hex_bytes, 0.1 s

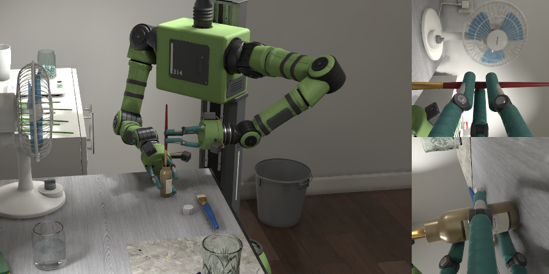R -73 857 1768, 37 24 -90, -54 84 0, 46. L -75 708 1769, -97 -5 -25, 16 -88 -45, 16. Camera 895, 1 37 93, 100 -4 0

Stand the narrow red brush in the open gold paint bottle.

800800800800800800AB582F7AB7FC800800800FF6
